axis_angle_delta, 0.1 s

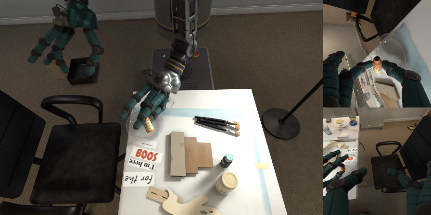R 637 -444 273, 74 -10 -67, -13 -99 0, 70, tips 0 -51 232, 37 164 206, 0 48 235, -37 161 210. L 761 -186 71, 66 -49 -57, -44 37 -82, 26, tips 0 29 231, 37 -124 232, 0 -25 233, -37 -124 232. Camera 1168 -69 808, -53 -6 -84, -2 100 -6

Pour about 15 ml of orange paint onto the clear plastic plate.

right position: 0.0 0.0 0.0; gripper: 7.1; thumb: 0.0 -0.1 0.0; middle: 0.0 0.1 0.0; ring: 0.0 0.4 -0.4
left position: 0.1 -0.2 0.0; rotation: 0.71 -0.47 -0.52 5.8; gripper: 1.2; thumb: 0.0 -1.9 -0.7; index: 0.0 -0.1 0.0; middle: 0.0 3.1 -1.3; ring: 0.0 -0.1 0.0
